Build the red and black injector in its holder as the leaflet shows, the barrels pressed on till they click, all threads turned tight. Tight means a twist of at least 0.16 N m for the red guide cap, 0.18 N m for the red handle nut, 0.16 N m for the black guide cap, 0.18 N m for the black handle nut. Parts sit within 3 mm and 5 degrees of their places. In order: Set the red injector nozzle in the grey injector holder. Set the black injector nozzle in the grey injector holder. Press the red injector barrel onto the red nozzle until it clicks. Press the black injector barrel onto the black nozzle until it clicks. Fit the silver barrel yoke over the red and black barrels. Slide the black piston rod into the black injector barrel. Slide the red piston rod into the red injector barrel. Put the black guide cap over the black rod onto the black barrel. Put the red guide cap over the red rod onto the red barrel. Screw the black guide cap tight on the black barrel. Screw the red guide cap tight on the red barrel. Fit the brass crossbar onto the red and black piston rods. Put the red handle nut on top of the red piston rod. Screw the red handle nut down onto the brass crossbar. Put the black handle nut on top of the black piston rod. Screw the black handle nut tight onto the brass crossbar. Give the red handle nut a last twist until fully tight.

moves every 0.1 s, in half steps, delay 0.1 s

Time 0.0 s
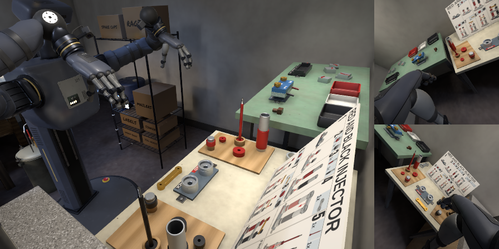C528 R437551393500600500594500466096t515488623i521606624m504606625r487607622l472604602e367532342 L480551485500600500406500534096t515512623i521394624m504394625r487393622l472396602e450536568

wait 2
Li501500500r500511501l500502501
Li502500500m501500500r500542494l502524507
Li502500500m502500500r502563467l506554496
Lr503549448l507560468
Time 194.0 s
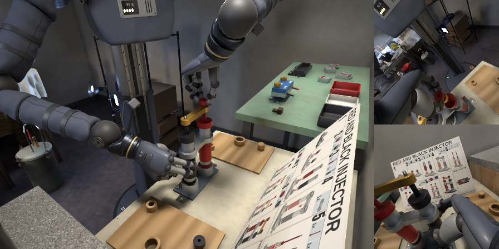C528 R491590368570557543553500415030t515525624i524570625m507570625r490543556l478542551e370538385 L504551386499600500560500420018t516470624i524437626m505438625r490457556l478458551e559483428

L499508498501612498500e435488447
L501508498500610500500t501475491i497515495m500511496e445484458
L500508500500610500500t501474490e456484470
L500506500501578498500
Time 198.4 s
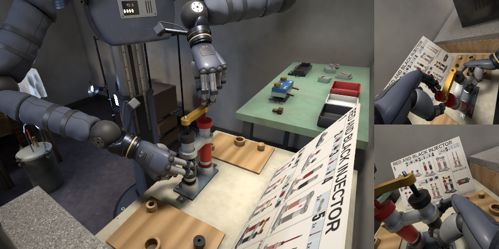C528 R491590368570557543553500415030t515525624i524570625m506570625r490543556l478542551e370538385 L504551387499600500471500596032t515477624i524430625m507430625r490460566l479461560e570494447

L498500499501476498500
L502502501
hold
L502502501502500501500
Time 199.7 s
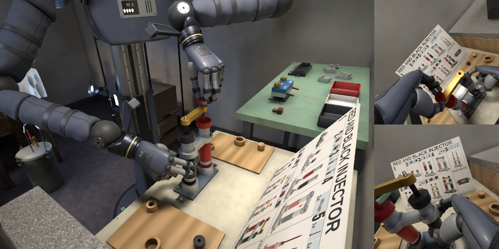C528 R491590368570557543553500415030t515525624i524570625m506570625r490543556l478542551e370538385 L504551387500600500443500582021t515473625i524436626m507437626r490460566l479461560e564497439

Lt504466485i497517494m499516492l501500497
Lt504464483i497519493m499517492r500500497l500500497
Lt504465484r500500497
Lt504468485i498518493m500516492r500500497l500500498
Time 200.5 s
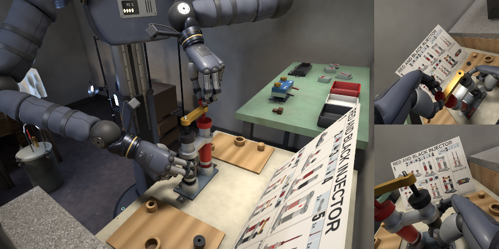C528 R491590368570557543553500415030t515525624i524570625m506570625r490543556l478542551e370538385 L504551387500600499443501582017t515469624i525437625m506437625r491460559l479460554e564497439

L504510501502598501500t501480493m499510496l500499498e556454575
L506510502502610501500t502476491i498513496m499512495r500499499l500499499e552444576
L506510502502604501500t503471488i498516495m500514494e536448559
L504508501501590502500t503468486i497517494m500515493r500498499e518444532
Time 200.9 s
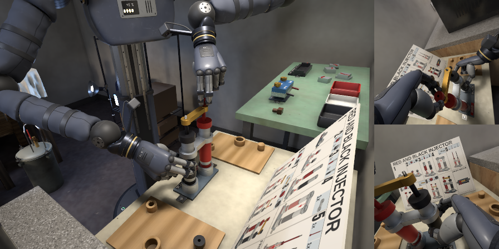C528 R491590368570557543553499415030t515525624i524570625m506570625r490543556l478542551e370538385 L504551387501600500503500600018t515470623i524437625m505438624r490459557l479459551e574488451

L502508501501580502500e507434506
Re502500501 L502508499499570502500e497436489
L505508497500560500500e491450481
L505508497500554500500t503469487e491466481
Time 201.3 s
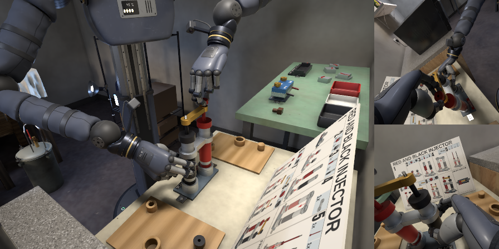C528 R491590368570557543553500415030t515525624i524570625m506570625r490543556l478542551e370538385 L504552387500600500560500580017t515469623i524437625m506437624r490457556l478459551e576474454

L505508497502552501500e491494481
L505508497502556501500t502471488i498516494m500514494e498526491
L502508499500566500500t502472488m500513494e495548486
L501508498500576500500t502472489i498515495e488548474
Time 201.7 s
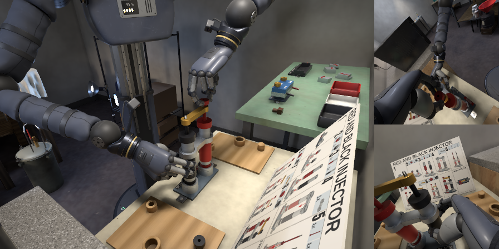C528 R491590368570557543553500415030t515525624i524570625m506570625r490543556l478542551e370538385 L505552386501600500587500549017t515469623i524437625m506437625r490457556l478459551e574472451

L501508498502586501500t502473489e477542456
L501508498502598501500m499513495e463536438
L501508498502608501500e450526424
L499508498502612501500e439518419
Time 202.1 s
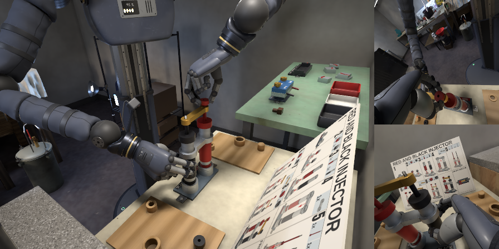C528 R491590368570557543553500415030t515525624i524570625m506570625r490543556l478542551e370538385 L505552386500600499599499487017t515470623i525437625m506437625r490457556l478459551e570481442

L499508498502612501500t502474490i497514495m500512495e431510419
L499508498501612498500e432500430
L499508498501610498500t502475490e434496439
L501508498501610498500e436492445
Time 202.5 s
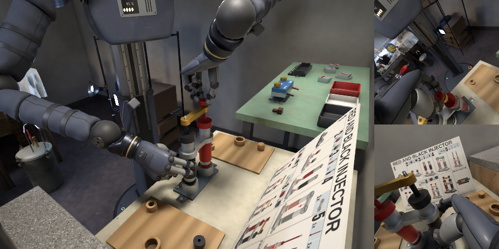C528 R491590368570557543553500415030t515525624i524570625m506570625r490543556l478542551e370538385 L504552386500600499556500417017t515470623i524437625m506437625r490457556l478459551e556483426

L501508498502612499500t502474490e443488458
L498508499502612499500t503472489i497515495m499513495e451486466
L498508499500590500500t503471488i497516494m499514494e465486476
L500506500500546500500
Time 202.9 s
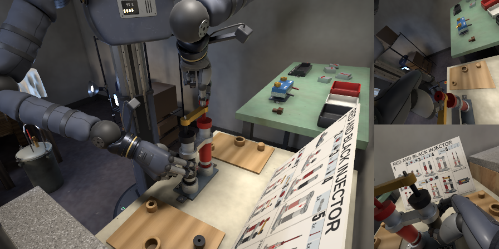C528 R491590368570557543553500415030t515525624i524570625m506570625r490543556l478542551e370538385 L504552386500600500477500403017t515470623i524437625m506437625r490457556l478459551e544480416

L502508499
hold
hold
hold
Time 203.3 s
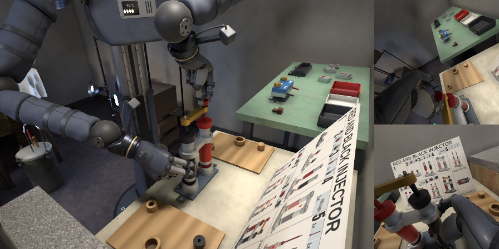C528 R491590368570557543553500415030t515525624i524570625m506570625r490543556l478542551e370538385 L504552386500600500458500409017t515470623i524437625m505438625r490457556l478459551e542478415

L501508498500502500500e503520503
Le505542505
Le506548508
Le504542507
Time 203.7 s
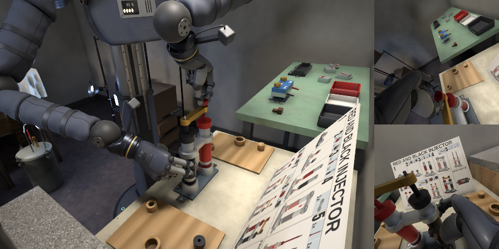C528 R490590368570557543553500415030t515525624i524570625m506570625r490543556l478542551e370538385 L504552386500600500457500410017t515470623i524437625m505438625r490457556l478459551e543482416

hold
hold
L501506498t502471488m500513494
L500502500t501486496i499508498m500506498
L500498500500492500500t500501500i500499500m500501500e501484498
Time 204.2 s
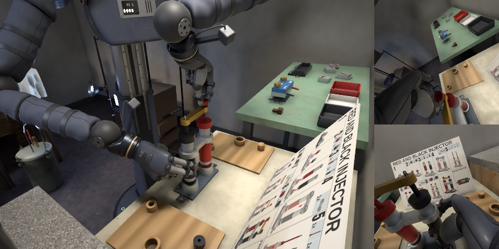C528 R491590368570557543553500415030t515525624i524570625m506570625r490543556l478542551e370538385 L504552386500600500457500410017t515470623i524437625m505437625r490457556l478459551e544487417

L502498499500454500500t500502500i500498500m500499500e506464500
L503500497500412500500t500502500i500497500m500497500e522478512
L505500497499392502500t500503500i500497500m500496500
L504500499499390502500t500504500i500496500m500495500r500501502l500501502e553512541
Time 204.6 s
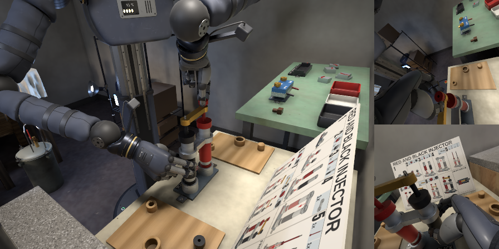C528 R491590368570557543553500415030t515525624i524570625m506570625r490543556l478542551e370538385 L504551386501600500501500400024t515473624i524434625m505434625r490457556l478459551e546483418

L504500501500390500500i500496500r500501504l501503503
L504500501500390500500i500498500m501498500r500503505l500502505
L504500501499392502500t500501501m501499500r500501506
L504500501499392502500l500500502
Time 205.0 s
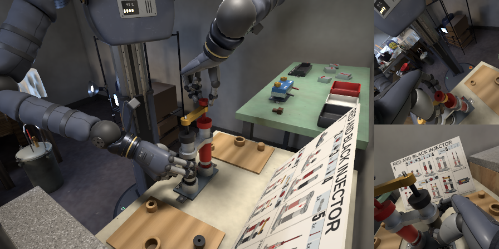C528 R491590368570557543553500415030t515525624i524570625m506570625r490543556l478542551e370538385 L505551386501600500575500434031t514476624i524430625m506430625r490460561l478461555e558486429

L501502502499390502500r500499503l501500502e560500585
L501500502498392499500r500500502
L501498502498404499500l500500502
L499500502498414501500r500501501l500500502e528472551
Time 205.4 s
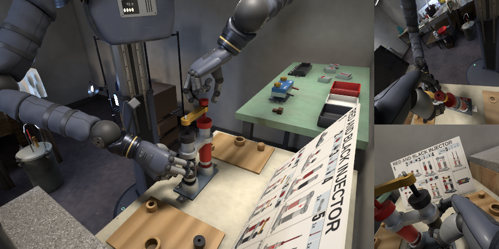C528 R491590368570557543553500415030t515525624i524570625m506570625r490543556l478542551e370537385 L505551386501600501600499510032t514477625i524430625m506430625r490459565l479461558e571486446

L500500500498422499500
L500500500500432500500r500500501
L498500501499440502500e506468510
L499500502499444502500
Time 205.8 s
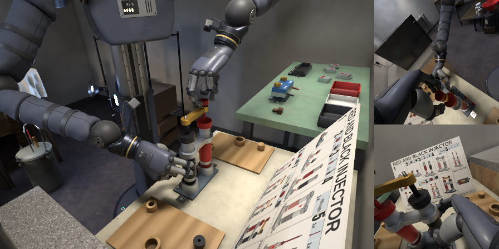C528 R491590368570557543553500415030t515525624i524570625m506570625r490543556l478542551e370538385 L505551386501600500579499561032t514477625i524430625m506430625r490460566l479461560e576479454

L499500502500442500500
L499502502502436501500
L501500498500430500500
L501500496500422500500e490542483
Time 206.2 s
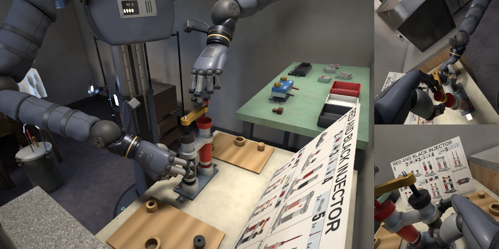C528 R491590368570557543553500415030t515525624i524570625m506570625r490543556l478542551e370538385 L505551387500600501543499590032t514477625i524430625m506430625r490460566l479461560e577480456

L499500498500406500500
L497500497498394499500
L497500497499390498500e446552417
L499500498501408498500
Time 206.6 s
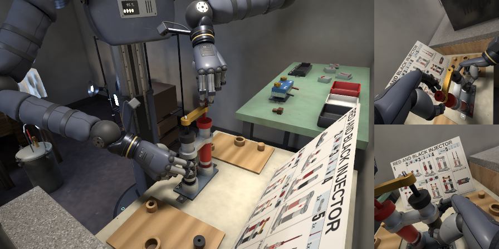C528 R491590368570557543553500415030t515525624i524570625m506570625r490543556l478542551e370538385 L504551387499600500472500596032t514477625i524430625m506430625r490460566l479461560e572491449

L499500498501450498500
hold
hold
Rt503533487m499483493 L502502501
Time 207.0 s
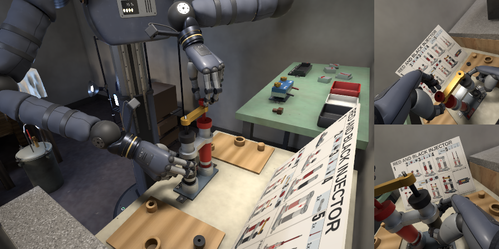C528 R491590368570557543553500415030t515525624i524570625m506570625r490543556l478542551e370538385 L504551387500600499443501582032t514477625i524430625m506430625r490460566l479461560e565497439

hold
hold
L501502498
Rt502534487i497480494m500483493 L501502498
